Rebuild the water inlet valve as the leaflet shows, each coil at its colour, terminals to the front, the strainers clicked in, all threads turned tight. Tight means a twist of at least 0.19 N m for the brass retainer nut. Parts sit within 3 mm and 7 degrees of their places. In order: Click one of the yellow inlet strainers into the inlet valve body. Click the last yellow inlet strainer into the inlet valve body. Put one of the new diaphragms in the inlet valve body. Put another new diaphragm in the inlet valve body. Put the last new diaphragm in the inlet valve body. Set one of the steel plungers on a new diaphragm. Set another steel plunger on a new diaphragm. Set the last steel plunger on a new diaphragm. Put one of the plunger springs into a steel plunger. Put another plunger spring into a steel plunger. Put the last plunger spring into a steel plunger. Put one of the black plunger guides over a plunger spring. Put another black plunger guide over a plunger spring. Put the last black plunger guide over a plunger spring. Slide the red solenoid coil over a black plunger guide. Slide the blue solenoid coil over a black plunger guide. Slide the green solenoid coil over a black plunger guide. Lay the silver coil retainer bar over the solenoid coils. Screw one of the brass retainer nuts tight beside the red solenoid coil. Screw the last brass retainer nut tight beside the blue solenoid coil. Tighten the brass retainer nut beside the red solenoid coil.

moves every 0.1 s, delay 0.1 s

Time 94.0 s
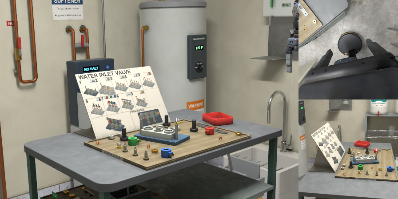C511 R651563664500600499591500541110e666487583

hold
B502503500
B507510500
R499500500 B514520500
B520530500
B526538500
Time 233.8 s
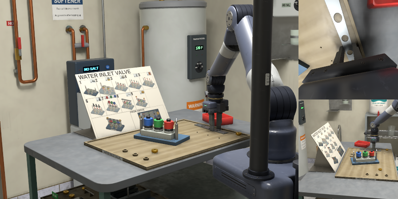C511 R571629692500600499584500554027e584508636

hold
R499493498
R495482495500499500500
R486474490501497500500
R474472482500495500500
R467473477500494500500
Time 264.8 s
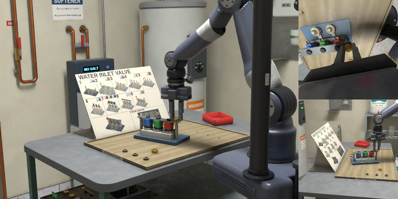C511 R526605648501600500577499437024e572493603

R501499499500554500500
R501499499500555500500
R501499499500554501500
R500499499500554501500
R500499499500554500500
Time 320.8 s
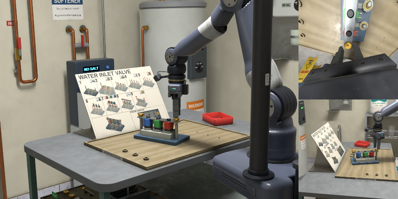C511 R526602648500600499525501597032e574492602

hold
hold
R500503500500500500504
R500506500
R500507499
R501506499
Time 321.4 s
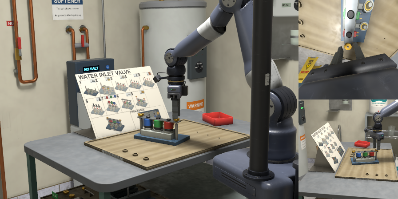C511 R526604648500600499525501597036e573492602

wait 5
R501500500
hold
hold
hold
R501499499501500500464
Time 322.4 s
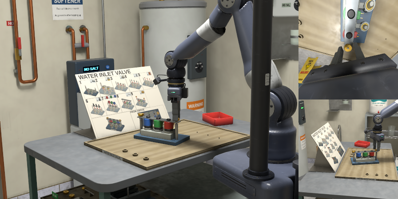C511 R526605648500600499525501597036e572493603

hold
hold
R502500500
hold
hold
R502500500499511500500
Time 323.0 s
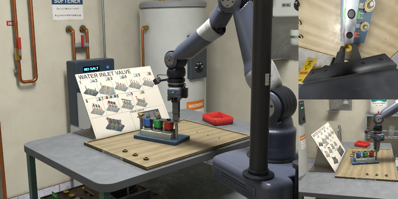C511 R526605648500600500525500597024e573492602

R502500500499529500500
R502500500500542500500
R502500500500547500500
R501500500500547500500
R501500500500546500500
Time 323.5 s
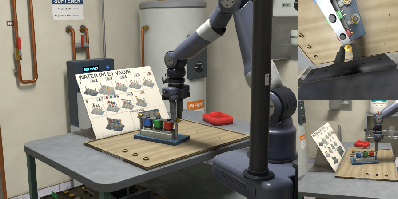C511 R526605648500600500583500556024e572493603

R501500500500547500500
R501500500500546501500
R501500500500543501500
R501500500500539500500
R501500500500530500500
